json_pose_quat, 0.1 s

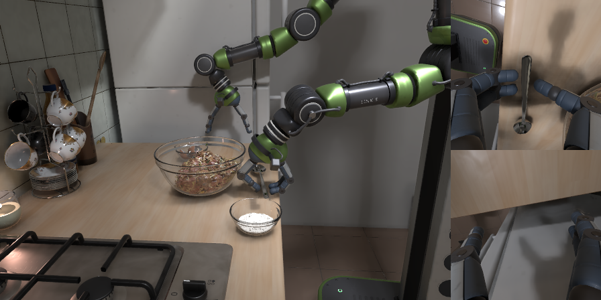R 584 -92 45, 0 0 -100, 100 0 0, 126, tips 0 -75 146, 12 74 147, -12 74 147. L 413 304 2, 8 -9 -99, 98 21 6, 21, tips 0 19 129, 12 -18 130, -12 -18 131. Camera 330 1073 384, 21 -92 -33, -98 -21 -4
{"right": {"position": [0.584, -0.092, 0.045], "rotation": [0.000, -0.707, -0.707, 0.001], "gripper": 0.126, "thumb": [0.000, -0.075, 0.146], "index": [0.012, 0.074, 0.147], "middle": [-0.012, 0.074, 0.147]}, "left": {"position": [0.413, 0.304, 0.002], "rotation": [0.061, 0.629, 0.775, -0.008], "gripper": 0.021, "thumb": [0.000, 0.019, 0.129], "index": [0.012, -0.018, 0.130], "middle": [-0.012, -0.018, 0.131]}}

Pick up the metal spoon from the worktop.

{"left": {"position": [0.412, 0.304, 0.002], "gripper": 0.016, "thumb": [0.000, 0.016, 0.129], "index": [0.012, -0.015, 0.131], "middle": [-0.012, -0.014, 0.131]}}
